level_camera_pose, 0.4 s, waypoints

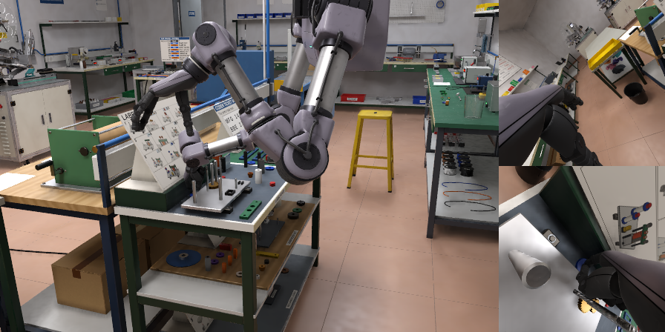R -169 578 1587, 61 74 26, -73 41 54, 0, tips 33 78 94, 26 110 121, 5 40 64, -11 37 58, -27 37 55. L -198 228 1024, -13 98 -16, 99 12 -10, 96, tips 15 12 123, 26 -105 124, 5 -106 125, -16 -106 122, -40 -102 103. Base. Camera 1424, -1 30 95, 100 2 0
R458644647561574526427541554000t500500500i500500500m500500500r500500500l500500500 L451557506487598484599512490096t500500500i500500500m500500500r500500500l500500500 B500500500

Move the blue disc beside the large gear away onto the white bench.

R454646640554581524422537550000t500500501m500500501 L451557506487598485599512490096
